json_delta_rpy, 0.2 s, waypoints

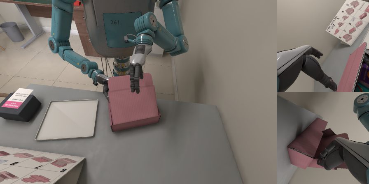R 488 -117 839, 97 -6 -25, 10 98 15, 0, tips 14 33 123, 21 45 124, 4 47 124. L 528 -9 977, 39 1 -92, -82 46 -34, 96, tips 15 12 123, 21 -106 124, 4 -107 125. Base. Camera 854 -110 1333, -61 19 -77, 24 97 5

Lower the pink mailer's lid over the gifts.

{"right": {"position": {"x": 0.7, "y": 0.0, "z": 0.1}, "rotation": {"roll": -0.1, "pitch": 0.5, "yaw": 0.2}, "thumb": {"thumb_x": 2.7, "thumb_y": 23.0, "thumb_z": -9.0}, "index": {"index_x": -2.4, "index_y": -17.6, "index_z": -9.6}, "middle": {"middle_x": 0.4, "middle_y": -4.3, "middle_z": -2.1}}, "left": {"position": {"x": -13.3, "y": -34.4, "z": -20.6}, "rotation": {"roll": -2.5, "pitch": 2.6, "yaw": 5.4}, "thumb": {"thumb_x": 0.1, "thumb_y": 0.0, "thumb_z": 0.1}, "index": {"index_x": 0.1, "index_y": 0.4, "index_z": 0.7}, "middle": {"middle_x": 0.8, "middle_y": 0.4, "middle_z": 0.4}}, "base": {"forward": -0.1, "left": 0.5, "turn_left": 0.0}}
